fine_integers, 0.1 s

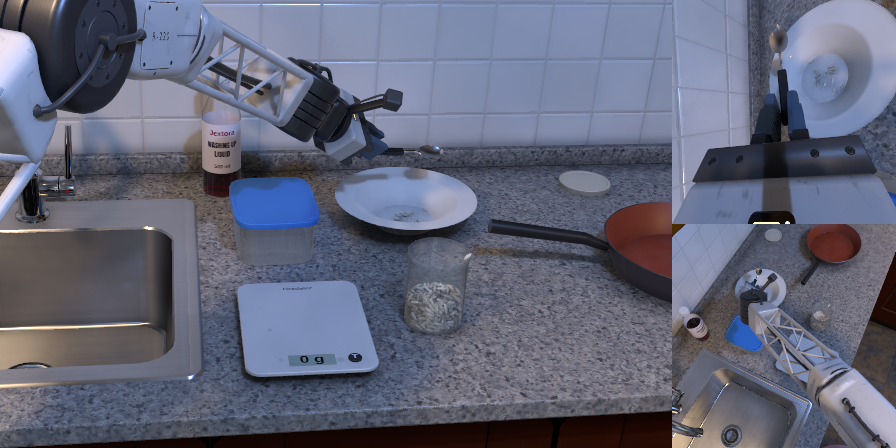R 567 819 1044, 68 46 -57, 13 -84 -53, 12. Camera 273 -687 1694, 14 88 -46, 99 -14 4
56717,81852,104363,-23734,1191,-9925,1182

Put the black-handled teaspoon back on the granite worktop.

56728,81838,104355,-23735,1197,-9923,0
